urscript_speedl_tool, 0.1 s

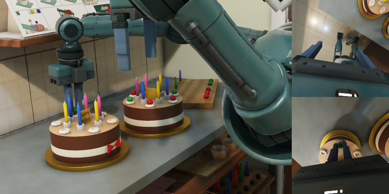R -210 317 1097, -5 100 5, 75 0 66, 16. L -22 139 787, 0 100 0, 39 0 92, 110. Base. Camera 427, -2 27 96, 100 6 0

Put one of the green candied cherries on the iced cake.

speedl(in_tool([0.000, 0.000, 0.000, 0.00, 0.00, 0.00]), a=5) # right
rq_move(221) # right
speedl(in_tool([0.000, 0.000, 0.000, 0.00, 0.00, 0.00]), a=5) # left
rq_move(0) # left
set_base([0.000, 0.000, 0.00])
